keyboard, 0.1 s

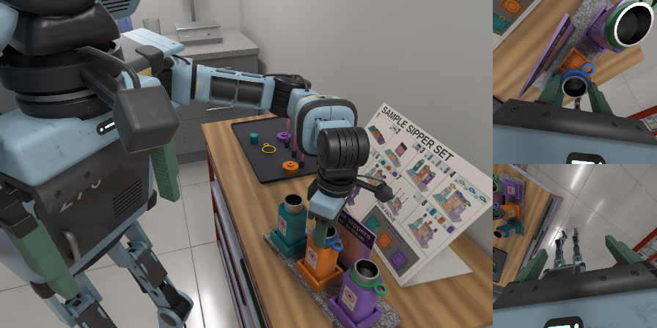R -113 200 193, 0 100 0, -48 0 -88, 110. L 154 492 452, 0 100 1, -57 1 -82, 53. Base. Camera 658, -1 57 82, 100 2 0

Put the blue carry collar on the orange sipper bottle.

L> f1 x10
